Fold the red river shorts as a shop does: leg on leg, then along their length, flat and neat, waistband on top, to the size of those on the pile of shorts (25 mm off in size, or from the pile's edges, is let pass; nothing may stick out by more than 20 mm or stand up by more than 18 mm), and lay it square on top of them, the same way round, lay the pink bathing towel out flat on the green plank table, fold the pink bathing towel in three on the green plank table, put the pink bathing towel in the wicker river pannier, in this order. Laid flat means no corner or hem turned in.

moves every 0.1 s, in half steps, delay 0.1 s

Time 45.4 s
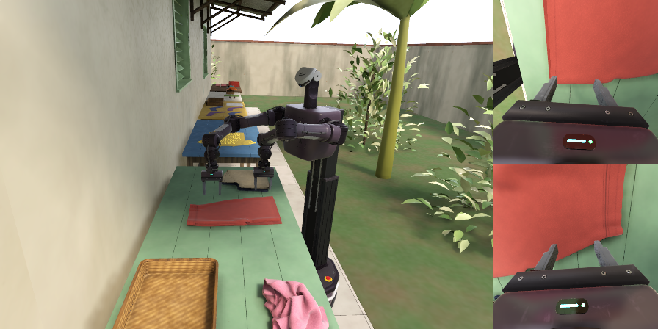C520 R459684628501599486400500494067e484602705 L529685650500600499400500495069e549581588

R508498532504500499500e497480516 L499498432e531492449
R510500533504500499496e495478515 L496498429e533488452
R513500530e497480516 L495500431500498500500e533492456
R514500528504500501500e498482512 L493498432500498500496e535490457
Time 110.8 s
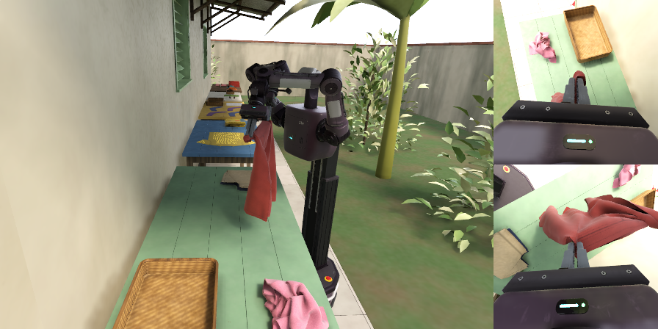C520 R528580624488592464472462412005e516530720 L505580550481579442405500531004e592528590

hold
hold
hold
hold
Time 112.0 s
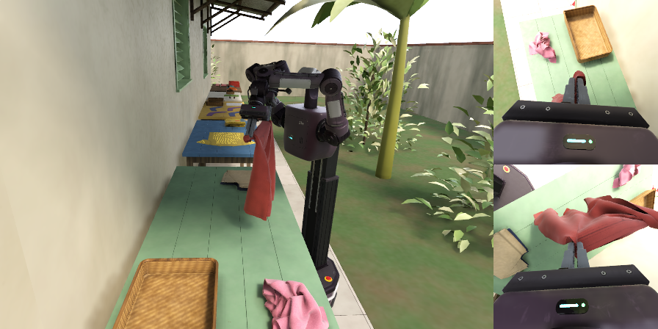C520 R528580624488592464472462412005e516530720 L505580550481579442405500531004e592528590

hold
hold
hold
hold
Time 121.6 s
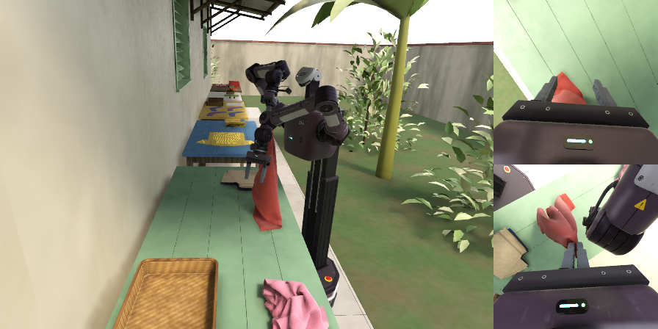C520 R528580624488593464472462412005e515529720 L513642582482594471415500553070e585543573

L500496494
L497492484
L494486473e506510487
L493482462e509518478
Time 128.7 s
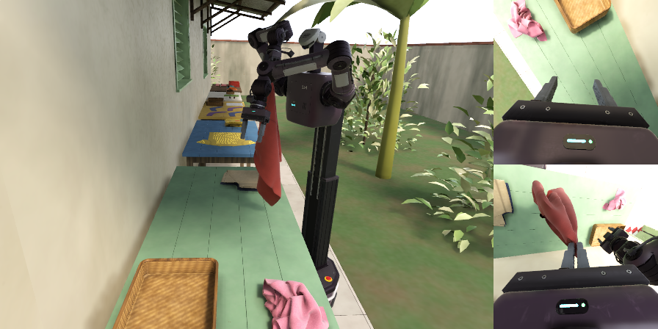C520 R528533624488593464530469410005e518482722 L507586557482594471415500553070e590500566

R501496503505452516500
R501498504506454519500
R501498503506452519500
R503496503505452518500e497502495
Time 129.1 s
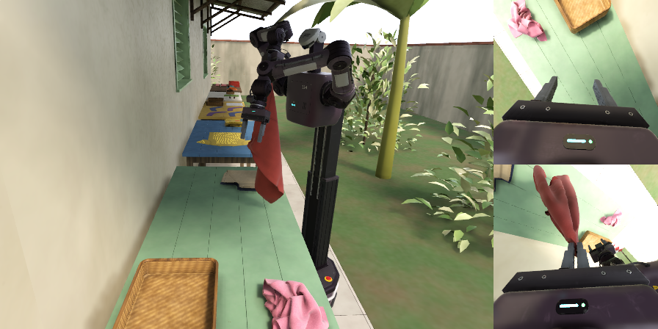C520 R528533624488593464564480426005e520481723 L507586557482594471415500553070e590500566

R503496503505452518500
R503498505506452519500
R503498505506452519500
R503498503506452519500e497500495
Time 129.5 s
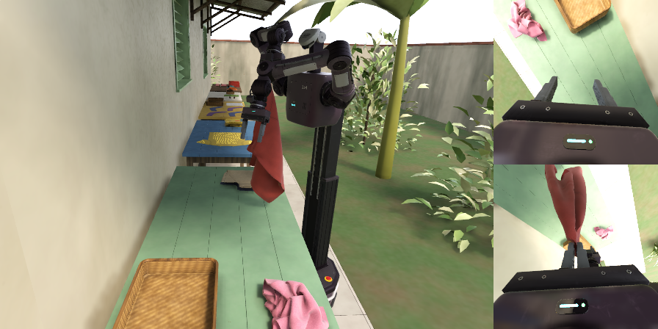C520 R528533624488593464589494455005e521480723 L507586557482594471415500553070e590501566

R501496503505454518500
R501498503505454518500e497502497
R501498503506452519500
R503498503506452519500e497500495
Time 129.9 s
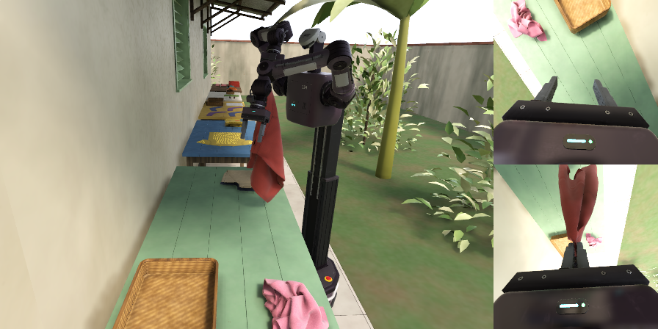C520 R528533623488592464599509490005e520480724 L507586557482594471415500553070e590500566

R503496503506452519500e492504493
R503498505506452519500
R501498504507452517500
R501496503506452519500e499500497
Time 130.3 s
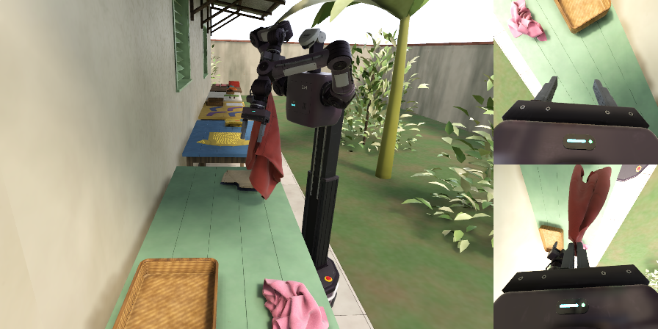C520 R528533624488593464593523527005e520481723 L507586557482594471415500553070e590501566

R503496503505452518500
R503498503506452519500e497502497
R501498503506452519500
R501498503506452519500
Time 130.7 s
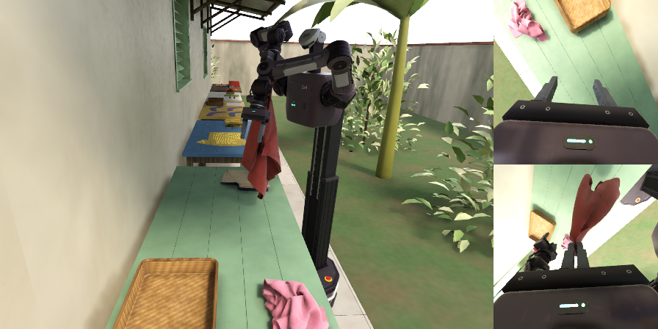C520 R528533624488593464573532560005e520481723 L507586557482594471415500553070e590501566

R503498503506452519500e497502497
R503498503505452518500
R501496504505454518500
R501496504506454519500
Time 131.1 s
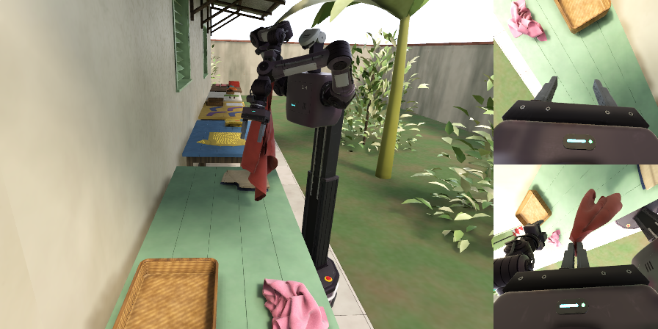C520 R528533623489593464540537583005e520481723 L507586557482594471415500553070e590501567

R503498503506452519500e492502491
R503498503506452519490
R501498503505458516500
R501498503504464514500
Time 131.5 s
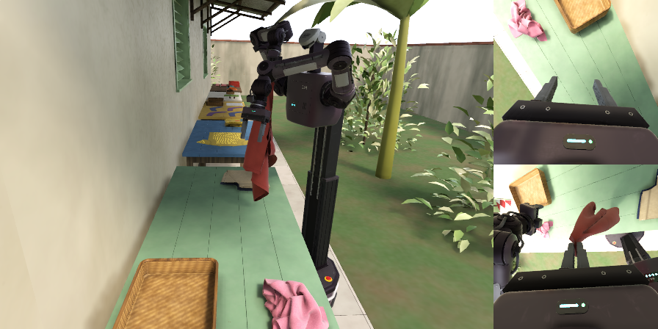C520 R528533624488593464502536593005e520480723 L507586557482594471415500553070e590500566

R503496503503472511500
R503496505501480509500
R503498505501490504500
hold
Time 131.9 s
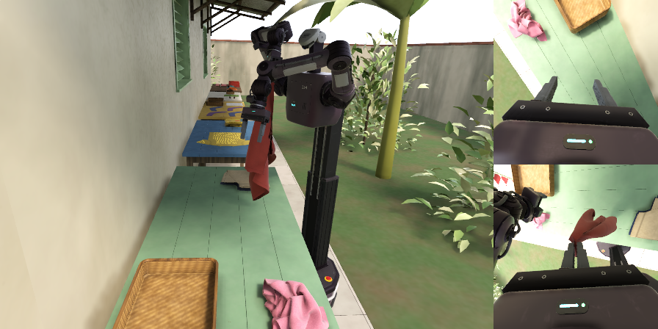C520 R528533623488593464478533592004e522480724 L507586557482594471415500553070e590500566

hold
hold
hold
hold
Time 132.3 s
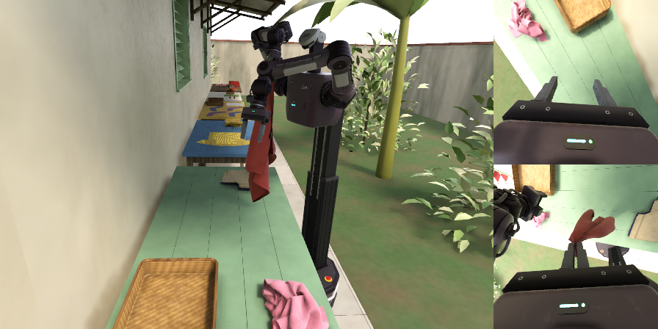C520 R528533624489593464477533592004e522480724 L507586557482594471415500553070e590501566

hold
hold
hold
hold
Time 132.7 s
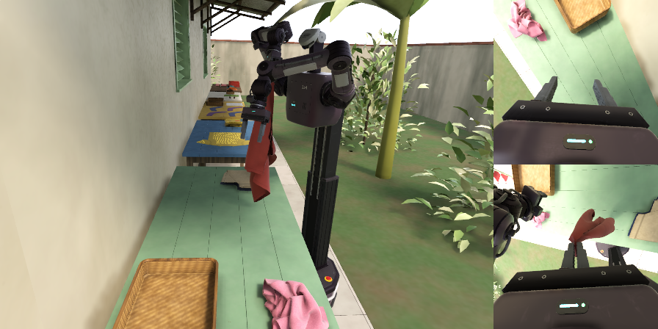C520 R528533624489593464477533592004e522480724 L507586557482594471415500553070e590501566

hold
hold
hold
hold
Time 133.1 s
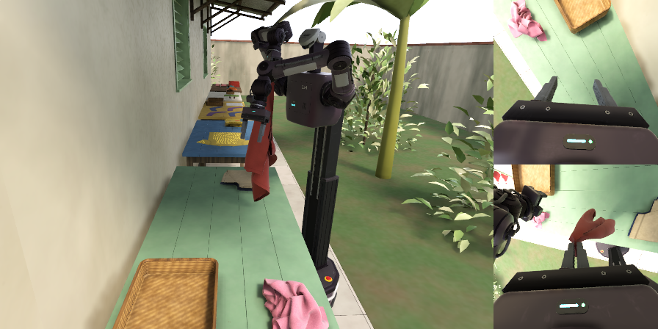C520 R528533624489593464477533592004e522480724 L507586557482594471415500553070e590501566

hold
hold
hold
hold
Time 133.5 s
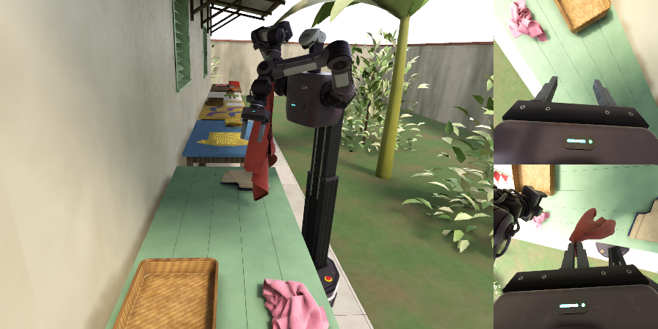C520 R528533624489593464477533592004e522480724 L507586557482594471415500553070e590501566

hold
hold
hold
hold
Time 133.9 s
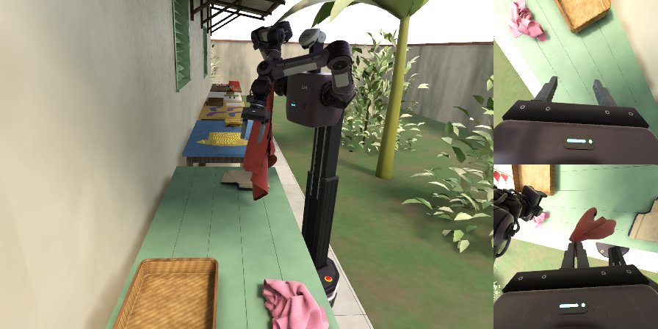C520 R528533624489593464477533592004e522480724 L507586557482594471415500553070e590501566

hold
hold
hold
hold
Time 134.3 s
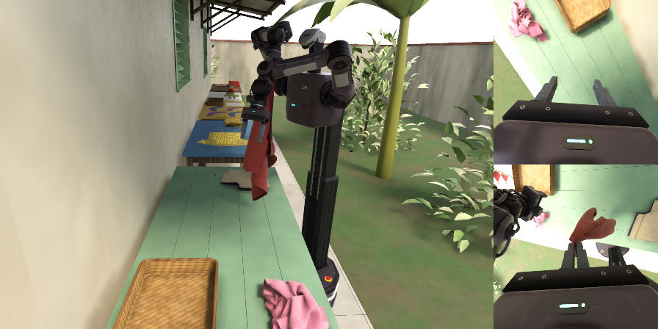C520 R528533624489593464477533592004e522480724 L507586557482594471415500553070e590501566

hold
hold
hold
hold
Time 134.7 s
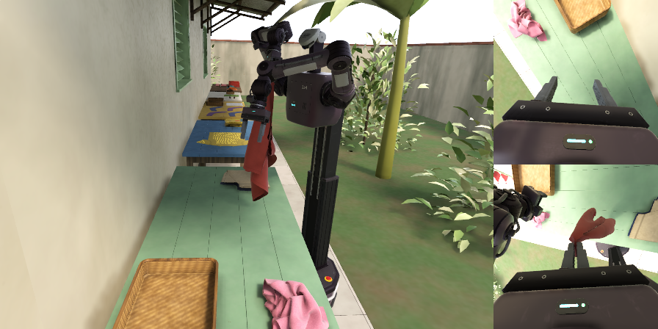C520 R528533624489593464477533592004e522480724 L507586557482594471415500553070e590501566

hold
hold
hold
hold
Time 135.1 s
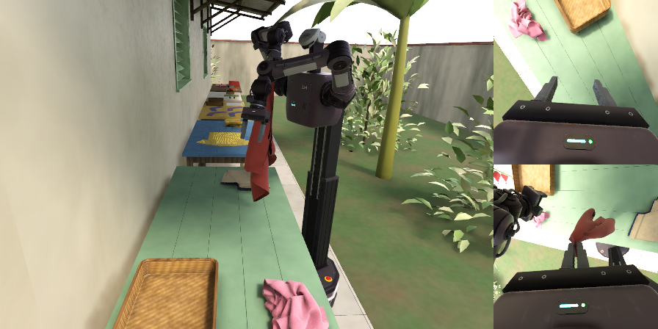C520 R528533624489593464477533592004e522480724 L507586557482594471415500553070e590501566

hold
hold
hold
hold
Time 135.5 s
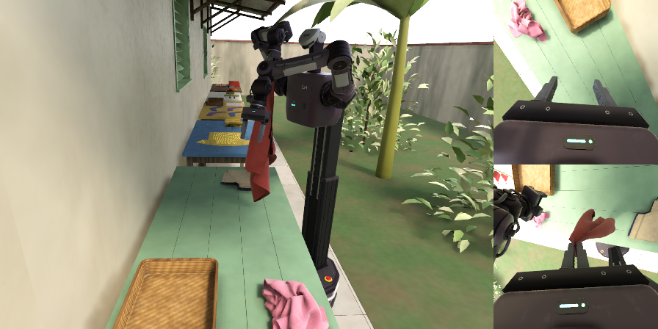C520 R528533624489593464477533592004e522480724 L507586557482594471415500553070e590501566

hold
hold
hold
hold
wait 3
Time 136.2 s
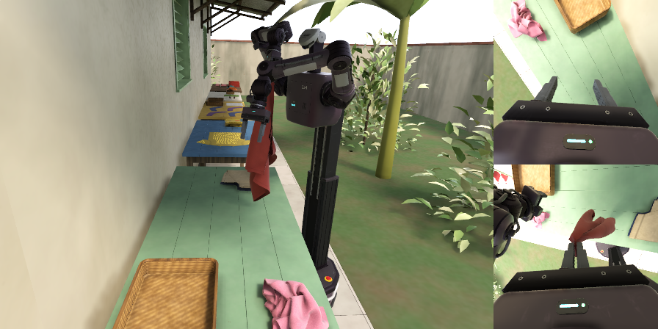C520 R528533624489593464477533592004e522480724 L507586557482594471415500553070e590501566

hold
hold
hold
hold
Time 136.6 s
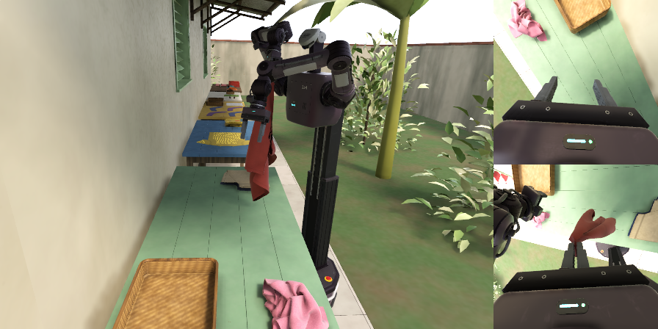C520 R528533624489593464477533592004e522480724 L507586557482594471415500553070e590501566

hold
hold
hold
hold
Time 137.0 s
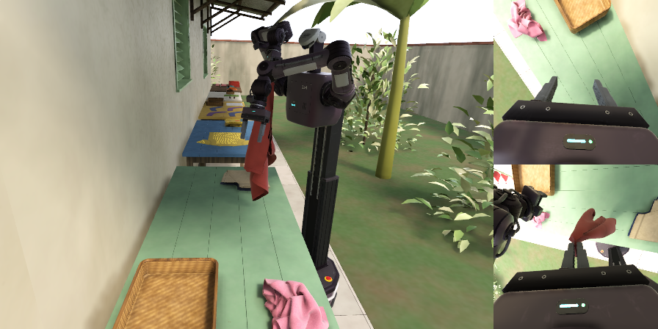C520 R528533624489593464477533592004e522480724 L507586557482594471415500553070e590501566

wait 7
L504500506504500499500
L508502509508498496495
L511504512515496492500
L513506517521494488491
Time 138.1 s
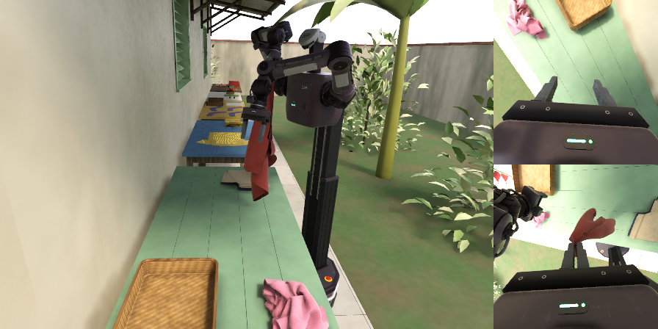C520 R528533624489593464477533592004e522480724 L507586558484595474415500552070e590501566

L518510521523494487500
L519512525525494487496
L519510525528494486500
L520510528526494485497
